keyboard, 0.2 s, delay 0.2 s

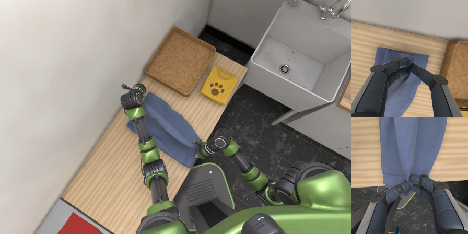R 114 1244 122, -27 95 15, 51 0 86, 0, tips 0 -5 142, 12 8 145, -12 8 144. L -213 1176 398, -20 97 12, 44 -2 90, 0, tips 0 5 142, 12 -8 145, -12 -8 145. Base. Camera 1373, 0 97 24, 100 0 0

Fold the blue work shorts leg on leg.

R> d5 f13 w8 k1 L> d7 f22 w13
